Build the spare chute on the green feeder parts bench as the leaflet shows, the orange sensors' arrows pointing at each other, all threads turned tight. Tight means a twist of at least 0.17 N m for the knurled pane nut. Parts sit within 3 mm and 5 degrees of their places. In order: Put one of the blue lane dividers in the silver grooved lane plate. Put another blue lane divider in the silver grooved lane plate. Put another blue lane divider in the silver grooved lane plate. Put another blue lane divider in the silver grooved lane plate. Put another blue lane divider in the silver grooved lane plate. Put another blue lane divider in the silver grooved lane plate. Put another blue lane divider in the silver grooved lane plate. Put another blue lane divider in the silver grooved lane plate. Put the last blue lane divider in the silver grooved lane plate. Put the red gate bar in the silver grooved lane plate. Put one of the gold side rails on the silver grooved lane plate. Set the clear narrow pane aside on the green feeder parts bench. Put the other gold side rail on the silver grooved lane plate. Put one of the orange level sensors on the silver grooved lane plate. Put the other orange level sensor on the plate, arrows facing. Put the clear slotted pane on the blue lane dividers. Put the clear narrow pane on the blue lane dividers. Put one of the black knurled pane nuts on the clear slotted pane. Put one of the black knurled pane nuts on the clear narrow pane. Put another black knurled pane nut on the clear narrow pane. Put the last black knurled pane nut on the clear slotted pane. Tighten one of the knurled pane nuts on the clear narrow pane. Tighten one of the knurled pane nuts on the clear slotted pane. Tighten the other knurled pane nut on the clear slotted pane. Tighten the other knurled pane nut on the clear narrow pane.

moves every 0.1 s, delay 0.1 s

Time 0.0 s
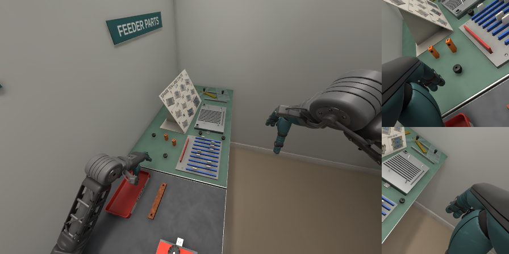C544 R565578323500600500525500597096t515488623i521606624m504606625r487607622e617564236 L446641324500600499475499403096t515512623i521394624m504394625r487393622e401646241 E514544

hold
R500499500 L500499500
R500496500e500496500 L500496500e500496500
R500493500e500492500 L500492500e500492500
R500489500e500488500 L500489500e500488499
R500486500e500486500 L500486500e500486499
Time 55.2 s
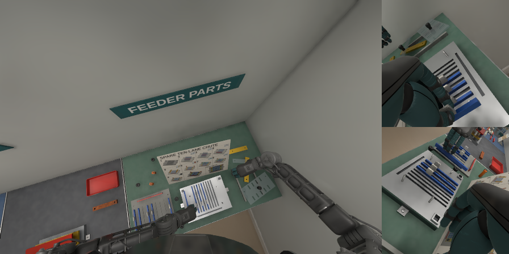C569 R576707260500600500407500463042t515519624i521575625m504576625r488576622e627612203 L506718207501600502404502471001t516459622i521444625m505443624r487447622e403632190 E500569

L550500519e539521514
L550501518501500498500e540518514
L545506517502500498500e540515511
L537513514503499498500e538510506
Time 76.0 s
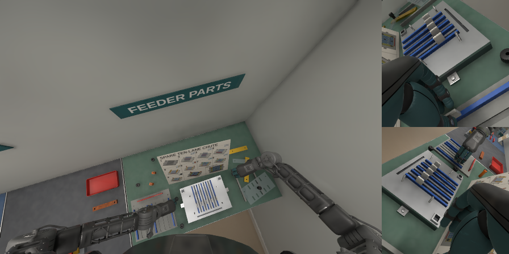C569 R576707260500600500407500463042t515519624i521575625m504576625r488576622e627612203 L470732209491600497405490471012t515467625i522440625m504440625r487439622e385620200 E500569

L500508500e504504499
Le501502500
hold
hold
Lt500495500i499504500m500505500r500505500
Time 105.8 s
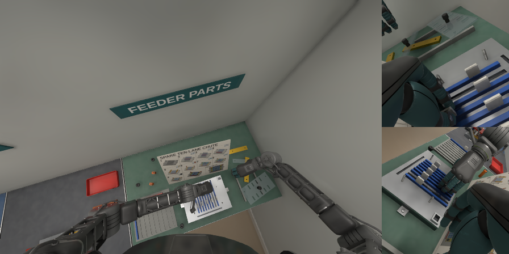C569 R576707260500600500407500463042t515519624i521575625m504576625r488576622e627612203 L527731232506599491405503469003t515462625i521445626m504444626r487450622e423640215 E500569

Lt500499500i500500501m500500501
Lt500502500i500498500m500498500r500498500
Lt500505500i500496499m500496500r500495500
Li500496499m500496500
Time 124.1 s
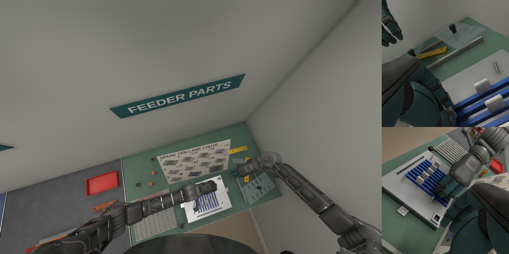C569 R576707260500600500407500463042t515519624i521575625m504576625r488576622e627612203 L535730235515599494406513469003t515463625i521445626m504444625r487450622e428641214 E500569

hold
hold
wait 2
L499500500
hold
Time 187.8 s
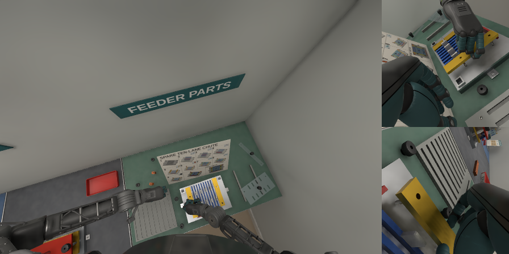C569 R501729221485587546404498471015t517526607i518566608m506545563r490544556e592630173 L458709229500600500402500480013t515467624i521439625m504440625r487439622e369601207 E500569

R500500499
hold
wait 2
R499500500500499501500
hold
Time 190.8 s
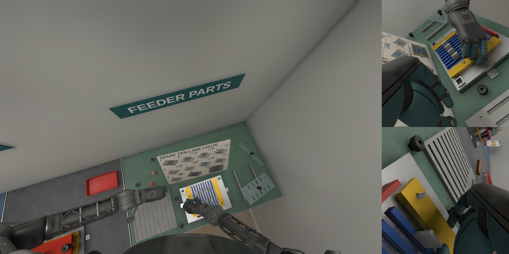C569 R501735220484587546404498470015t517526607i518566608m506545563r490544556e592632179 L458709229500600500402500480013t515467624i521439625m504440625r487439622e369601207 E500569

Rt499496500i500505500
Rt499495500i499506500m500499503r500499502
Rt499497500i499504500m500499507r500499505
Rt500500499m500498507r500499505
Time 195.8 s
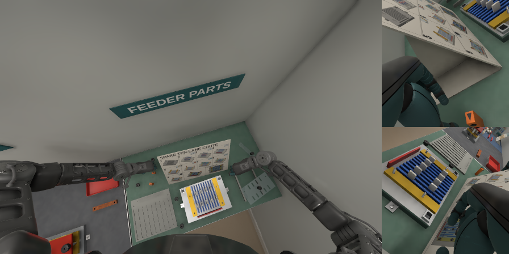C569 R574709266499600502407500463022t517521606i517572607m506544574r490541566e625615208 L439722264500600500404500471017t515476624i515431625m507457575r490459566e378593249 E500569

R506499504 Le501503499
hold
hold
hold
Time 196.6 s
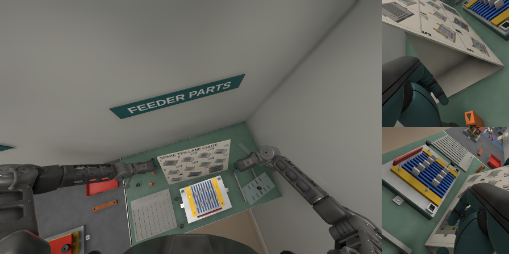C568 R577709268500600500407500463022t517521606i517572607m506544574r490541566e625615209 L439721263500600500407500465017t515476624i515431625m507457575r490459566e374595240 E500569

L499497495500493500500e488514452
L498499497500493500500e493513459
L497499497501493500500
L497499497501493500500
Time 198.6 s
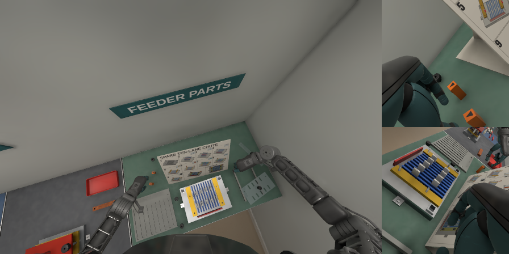C569 R577708268500600500407500463022t517521606i517572607m506544574r490541566e625615209 L432722243500600500482500402017t515476624i515431625m507457575r490459566e407614155 E500569

Le506502499
hold
hold
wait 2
L501499501
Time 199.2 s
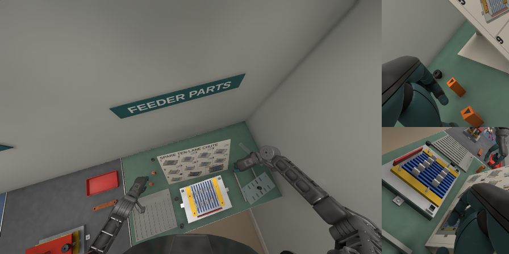C569 R577708268500600500407500463022t517521606i517572607m506544574r490541566e625615209 L432723243500600500483500402017t515476624i515431625m507457575r490459566e408615155 E500569

hold
hold
hold
L506505499499499500500
L512510498
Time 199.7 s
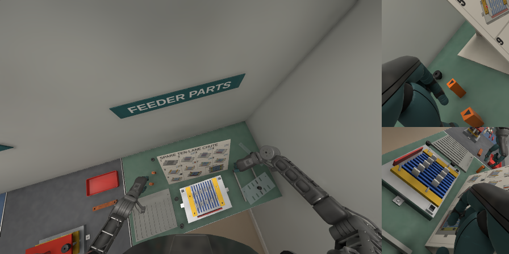C569 R576708268500600500407500463022t517521606i517572607m506544574r490541566e625615209 L433723243500600500483500402017t515476624i515431625m507457575r490459566e410615155 E500569

L513513497500499500500
L508513498500499500500
L504513499
L502512500
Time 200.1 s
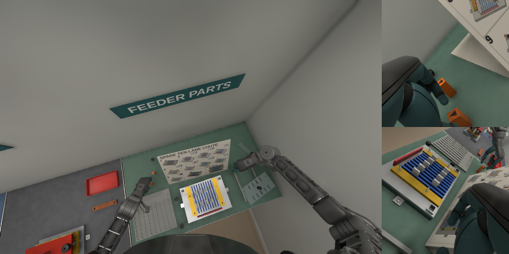C569 R577708268500600500407500463022t517521606i517572607m506544574r490541566e625615209 L437728242500600499484499401017t515476624i515431625m507457575r490459566e415619156 E500569

L500508500
hold
hold
hold
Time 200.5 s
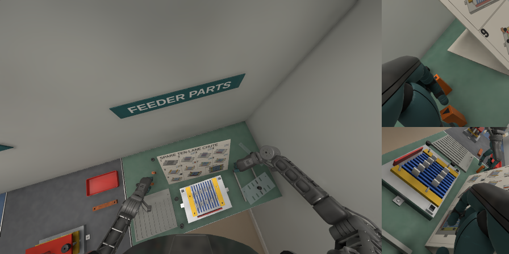C569 R577708268500600500407500463022t517521606i517572607m506544574r490541566e625615209 L437731242500600499484499401017t515476624i515431625m507457575r490459566e416620157 E500569

hold
hold
L499500499
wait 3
Lt500495500i500503500
hold
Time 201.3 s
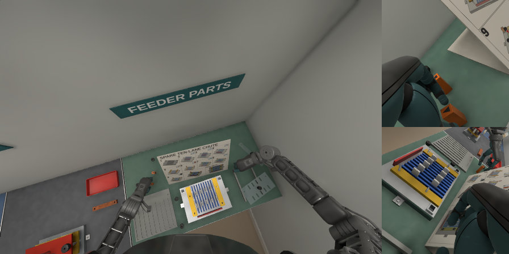C569 R577708268500600500407500463022t517521606i517572607m506544574r490541566e625615209 L437731242500600499484499401017t515476624i515431625m507457575r490459566e416620156 E500569

Li500504500
Lt500496500i500504500
hold
Lt500497500i500504500
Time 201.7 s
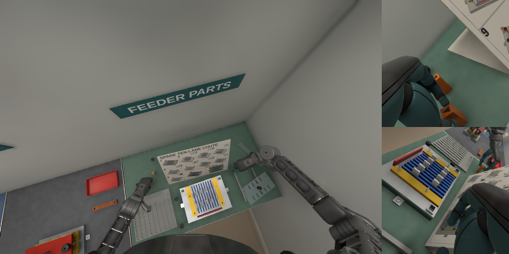C569 R577708268500600500407500463022t517521606i517572607m506544574r490541566e625615209 L437731242500600499484499401009t515470624i515435625m507457575r490459566e416620156 E500569

Lt500496500i500504500
Li500504500
Lt500496500i501504500
Lt499500500i500501500
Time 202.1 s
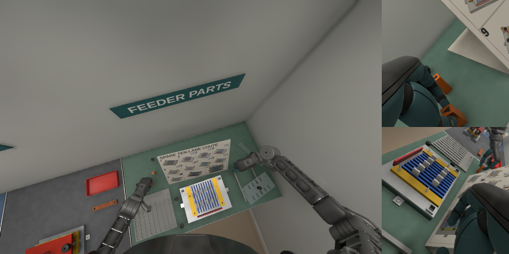C569 R577708268500600500407500463022t517521606i517572607m506544574r490541566e625615209 L437731242500600499484499401003t515466624i516439625m507457575r490459566e416620156 E500569

Lt500495498i501505498m500500499r500500499
Lt501489496i502510496m500500497r500500497
L500499500t502486495i502513495
L500492500m500500497r500500497
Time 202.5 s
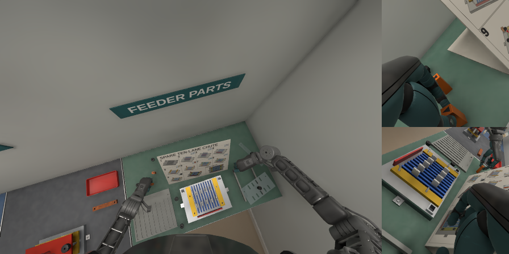C569 R577708268500600500407500463022t517521606i517572607m506544574r490541566e625615209 L437731242500600499484499401001t515465624i516441625m507457572r490459564e415620156 E500569

L500484500m500500497r500500497
L500474500i502512496m500500497r500500497
L501467500m500500497r500500497
L500467500
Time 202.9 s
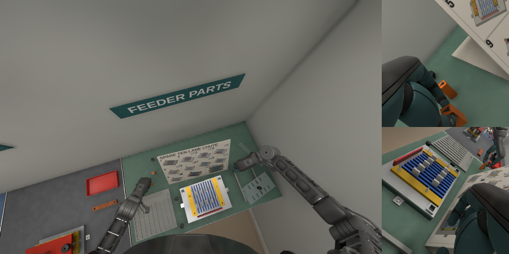C569 R577708268500600500407500463022t517521606i517572607m506544574r490541566e625615209 L437721242500600499484499401001t515464624i516441625m507457569r490459560e413615152 E500569

L500473500t501488496m500500497r500499497
L500485500
L501495500m500500497r500499498
hold
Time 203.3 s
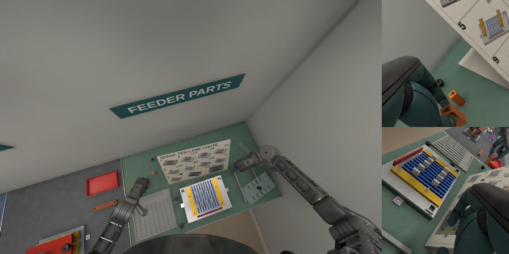C569 R577708268500600500407500463022t517521606i517572607m506544574r490541566e625615209 L437714242500600499484499401001t515464624i516441625m507456566r490458557e412611150 E500569

Lm500499498r500499499
L501500500500502500500
L506500499500510500500
L513500498501519500500
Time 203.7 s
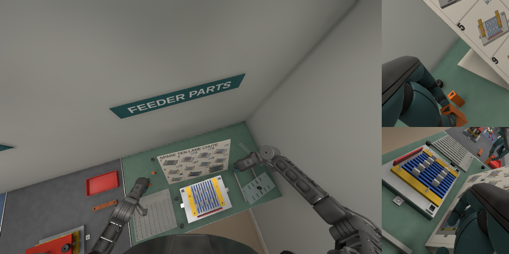C569 R577708268500600500407500463022t517521606i517572607m506544574r490541566e625615209 L438714242500600499479499402001t515464624i516441625m507455564r490457556e408611151 E500569

L519500497501527500500
L523500496500532499500
L523500495500534499500
L523500495500535500500
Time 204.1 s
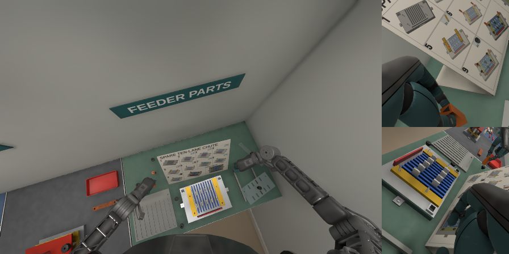C569 R576708268500600500407500463022t517521606i517572607m506544574r490541566e625615209 L447714240500600501440501420001t515464624i516441625m507455564r490457556e386608169 E500569

L524500494500535500500
L522500495500534500500e471496569
L521500495499534499500e483499562
L522500495499534499500e492503555
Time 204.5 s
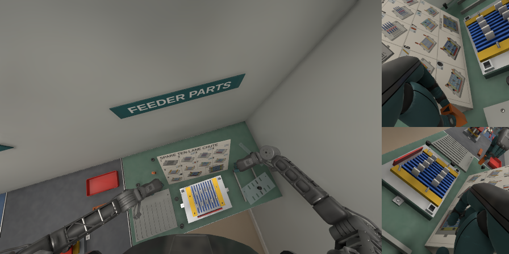C569 R576708268500600500407500463022t517521606i517572607m506544574r490541566e625615209 L458714238501600501407501464001t515464624i516441625m507455564r490457556e374608195 E500569

L523500496499534499500e498505552
L523500495499534499500
L524499496500534499500
L525499496500535499500
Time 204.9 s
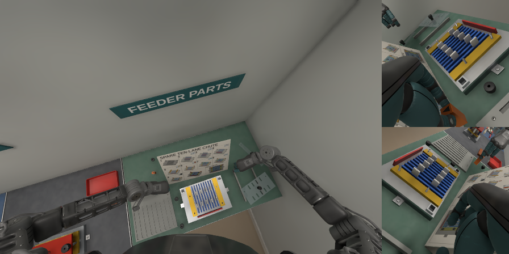C569 R576708268500600500407500463022t517521606i517572607m506544574r490541566e625615209 L466714236501600501400501505001t515464624i516441625m507455564r490457556e375610214 E500569

L526499496499535500500
L526500496499535500500t503488496m500499499r500499499
L526500496499535499500
L525500496499534499500
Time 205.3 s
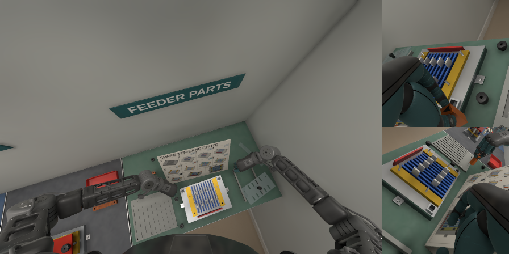C569 R577708268500600500407500463022t517521606i517572607m506544574r490541566e625615209 L476714234502600499415502553002t516465624i516441625m507455563r490456556e385617227 E500569

L524499496500534500500
L524500495500534500500
L524503496499533500500
L522508496499531500500
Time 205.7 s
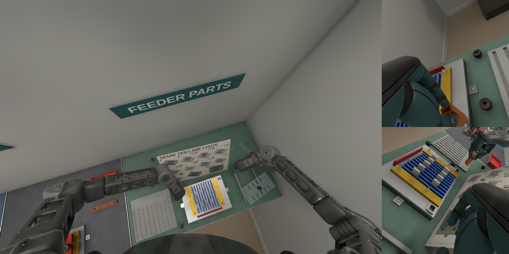C569 R577708268500600500407500463022t517521606i517572607m506544574r490541566e625615209 L487714232502600497455503589002t517465624i516441625m507454563r490456555e399624239 E500569

L514517497500521500500t500488496
L506523498500509501500
L500518499500502501500
hold
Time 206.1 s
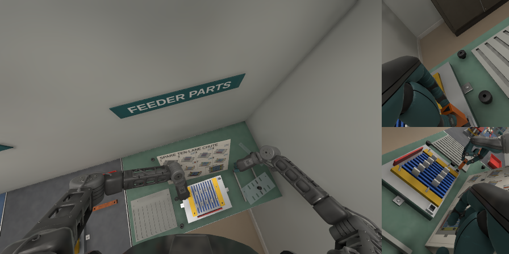C569 R576708268500600500407500463022t517521606i517572607m506544574r490541566e625615209 L490721231501600497468503595002t516464624i516441625m507454563r490456555e410629242 E500569

hold
hold
L501501501500501499500
L501501501499503499500
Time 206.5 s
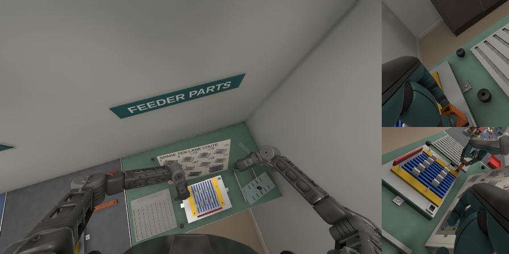C569 R577708268500600500407500463022t517521606i517572607m506544574r490541566e625615209 L490722231502600497469503595002t516464624i516441625m507454563r490456555e410629242 E500569

hold
L501500500
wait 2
L499501500500501500500
hold
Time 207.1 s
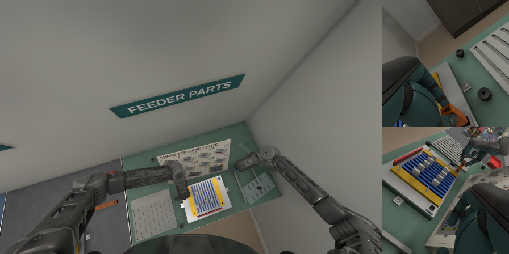C569 R577708268500600500407500463022t517521606i517572607m506544574r490541566e625615209 L490722231502600496471504596002t516464624i516441625m507454563r490456555e411629242 E500569

L499502500
L500503500
L500504500
L500504500
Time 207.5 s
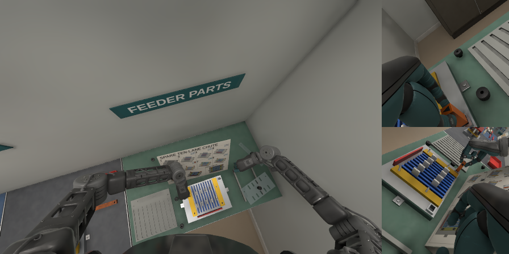C569 R577708268500600500407500463022t517521606i517572607m506544574r490541566e625615209 L490723231502600496472504596002t516464624i516441625m507454563r490456555e412629242 E500569

L500505500
L500506500
L500507500
L500506500
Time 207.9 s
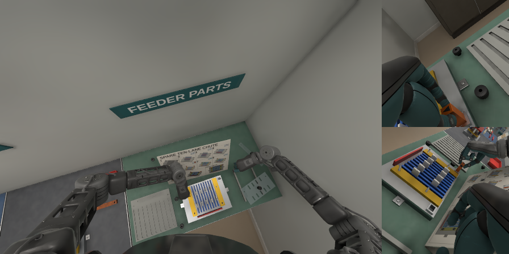C569 R577708268500600500407500463022t517521606i517572607m506544574r490541566e625615209 L490725231502600496472504596002t516464624i516441625m507454563r490456555e413630241 E500569

L500504500
hold
hold
Lt501491497i501509497
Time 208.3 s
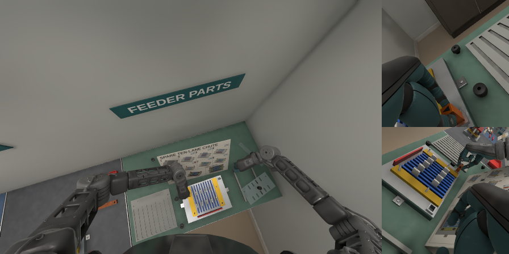C569 R577708268500600500407500463022t517521606i517572607m506544574r490541566e625615209 L490727231502600496472504596003t516465624i516440625m507454563r490456555e413630241 E500569

Lt500497499i500503499
Lt500501500i500499500
Lt500503500i500497500
Lt500505500i500495500
Lt500509500i500491500m500502504r500502504
L501500500i500494500m500501504r500501505
Lm500502507r500501505
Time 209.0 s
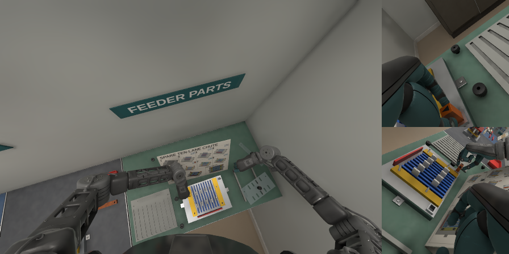C569 R576708268500600500407500463022t517521606i517572607m506544574r490541566e625615209 L490727231502600496472504596013t516472624i516432625m507456565r490458558e413630241 E500569

Lt499502501m499501507r500501505
Li499500501m499500506r500501505
Lm500500502r500501504
Lm500499502
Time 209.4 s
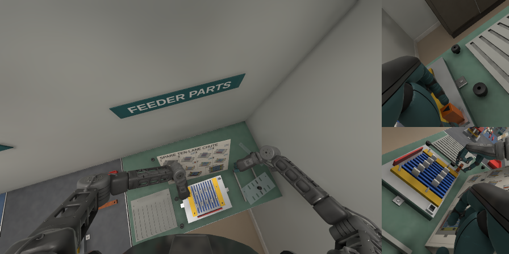C569 R577708268500600500407500463022t517521606i517572607m506544574r490541566e625615209 L490727231502600496472504596017t515476625i515430626m506457573r490459564e413630241 E500569

Lr500501501
L500498500
L499487500
L495477501500498500500
